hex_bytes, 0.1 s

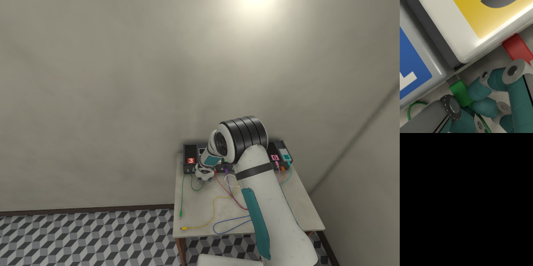R 24 889 600, -2 92 39, 3 39 -92, 22, tips 0 29 100, 14 -3 133, 9 11 132, -9 12 132, -15 -3 133. Base. Camera 922, 0 69 73, 100 0 0

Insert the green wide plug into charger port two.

7F87F97FE8267FB7FDF31800800800800800800800800800800800800800800800800800800
